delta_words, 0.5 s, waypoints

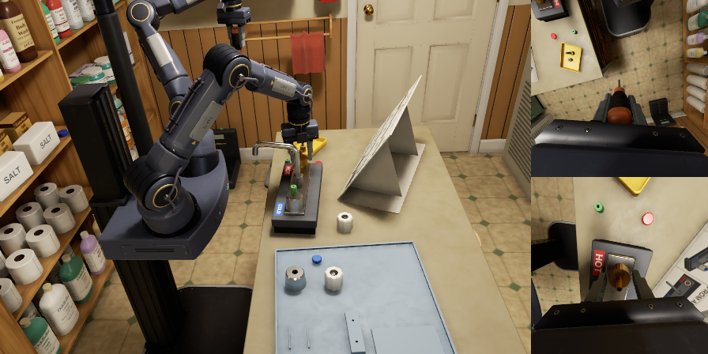R 42 761 1200, 0 100 -1, 99 0 10, 46. L -148 486 1565, 0 100 -1, -90 1 43, 29. Base. Camera 867, -6 57 82, 100 10 0

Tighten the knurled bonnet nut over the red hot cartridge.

R right 1 away 1 tipaway 1 ccw 66 L right 0 close 29 B500500500
